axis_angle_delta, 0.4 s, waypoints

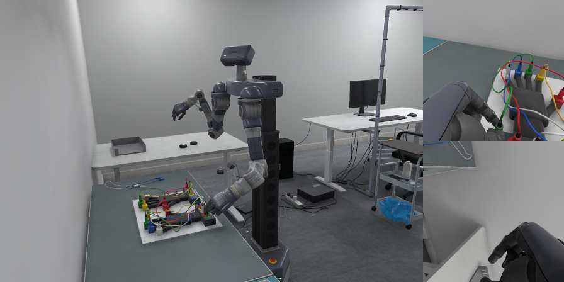R 322 -446 1075, 20 -61 -77, 95 31 0, 12, tips 15 28 124, 15 65 126, 6 44 74, -10 40 67, -21 39 60. L 415 478 842, 38 -56 -74, -86 -50 -6, 0, tips 15 -37 125, 16 -59 127, 6 -45 64, -10 -42 58, -21 -41 52. Base. Camera 773 1620 1451, -31 -92 -25, -94 33 -4

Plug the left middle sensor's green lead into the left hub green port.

right position: 0.0 0.0 0.0; gripper: 1.2; thumb: 0.0 0.0 0.0; index: -0.1 0.0 -0.1; middle: 0.0 0.0 0.0; ring: 0.0 0.0 0.0; little: 0.0 0.0 0.0
left position: 0.1 0.0 -1.0; rotation: -0.44 0.90 0.00 0.5; thumb: 0.0 -1.4 -0.5; index: 0.2 1.5 -0.5; middle: 0.0 0.0 -0.1; ring: 0.0 -0.1 -0.1; little: 0.0 -0.1 -0.1
base: 0.0 0.0 0.0
